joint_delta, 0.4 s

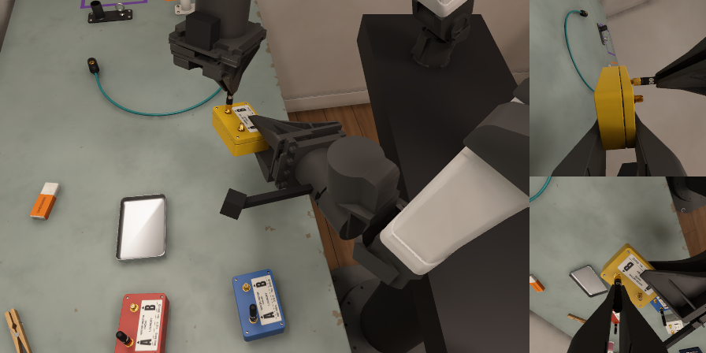R joints 30 25 72 69 83 -33, 413 -101 184, 15 23 -96, -89 45 -3, 7. L joints 48 30 142 -74 73 -105, 384 -72 126, 42 -90 -15, -13 -22 97, 27. Camera 381 296 559, -2 -56 -83, -100 2 1

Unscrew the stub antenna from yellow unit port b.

R529416627449506041493 L501500500500495498490
